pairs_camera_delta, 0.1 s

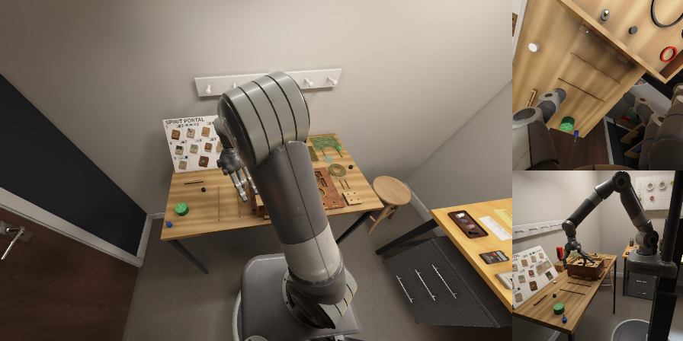R -101 44 816, -2 71 71, 63 56 -54, 103, tips 0 -70 176, 30 125 157, 0 57 178, -30 125 157. Base. Head -5 50. Camera 822, 0 -64 -77

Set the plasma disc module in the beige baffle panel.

position x=-58 y=+18 z=-3 rotation rx=+1.0 ry=-6.0 rz=-7.3 grip=-17 thumb thumb_x=+0 thumb_y=+9 thumb_z=+0 index index_x=+0 index_y=+0 index_z=+0 middle middle_x=+0 middle_y=-8 middle_z=+0 ring ring_x=+0 ring_y=+1 ring_z=-1 | base forward=+0 left=+0 turn_left=+0.0 | head pan=-0.1 tilt=+0.0
